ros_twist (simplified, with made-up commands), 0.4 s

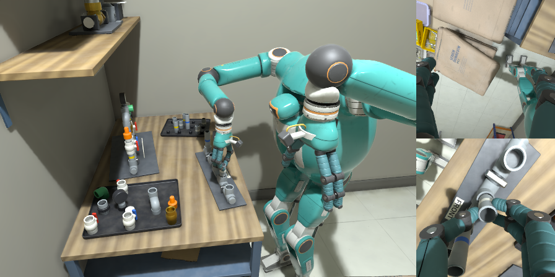R 406 -5 110, 3 5 -100, 87 50 5, 13, tips 0 -15 144, 12 16 146, -12 14 146. L 428 467 378, 0 0 -100, 0 -100 0, 126, tips 0 75 145, 12 -74 147, -12 -74 147. Base. Camera 782 833 745, -31 -82 -49, -93 37 -3

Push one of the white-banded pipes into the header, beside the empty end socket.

right_twist: {linear: {x: -0.003, y: -0.003, z: -0.036}, angular: {x: 0.00, y: 0.00, z: 0.00}}
right_gripper: {position: 0.000}
right_thumb: {thumb_x: 0.000, thumb_y: 0.000, thumb_z: 0.000}
right_index: {index_x: 0.000, index_y: 0.000, index_z: 0.000}
right_middle: {middle_x: 0.000, middle_y: 0.000, middle_z: 0.000}
left_twist: {linear: {x: 0.000, y: 0.000, z: 0.000}, angular: {x: 0.00, y: 0.00, z: 0.00}}
left_gripper: {position: 0.126}
left_thumb: {thumb_x: 0.000, thumb_y: 0.000, thumb_z: 0.000}
left_index: {index_x: 0.000, index_y: 0.000, index_z: 0.000}
left_middle: {middle_x: 0.000, middle_y: 0.000, middle_z: 0.000}
cmd_vel: {linear: {x: 0.000, y: 0.000}, angular: {z: 0.000}}
